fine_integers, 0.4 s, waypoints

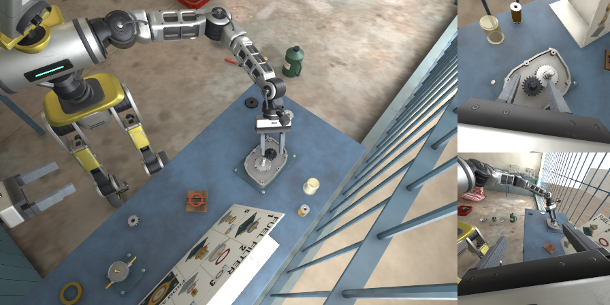R 428 -56 315, -23 94 -24, 87 31 38, 110. L 507 508 69, 56 -25 -79, -41 -91 0, 52. Base. Camera 821 162 905, -40 23 -89, 48 88 1
42790,-5563,31545,-8906,-17889,-11896,11000,50689,50757,6899,27828,-6022,9606,5214,0,0,0

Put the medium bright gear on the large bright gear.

42771,-5579,31555,-8904,-17890,-11899,11000,47918,54384,11234,28539,-3980,10125,7214,-27,0,1
